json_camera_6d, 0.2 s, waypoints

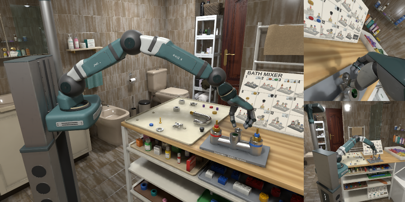R 372 100 859, 3 95 31, 98 3 -18, 28, tips 15 25 124, 24 68 125, 6 68 126. Base. Camera 1359, -4 -95 -31
{"arm": {"position": [0.372, 0.100, 0.859], "rotation": [0.175, -0.314, 0.933, 0.984, 0.026, -0.176], "gripper": 0.028, "thumb": [0.015, 0.025, 0.124], "index": [0.024, 0.068, 0.125], "middle": [0.006, 0.068, 0.126]}, "base": [0.000, 0.000, 0.000]}

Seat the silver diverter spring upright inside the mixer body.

{"arm": {"position": [0.376, 0.110, 0.860], "rotation": [0.176, -0.314, 0.933, 0.984, 0.024, -0.177], "gripper": 0.028, "thumb": [0.015, 0.025, 0.124], "index": [0.023, 0.067, 0.125], "middle": [0.006, 0.067, 0.125]}, "base": [0.000, 0.000, 0.000]}
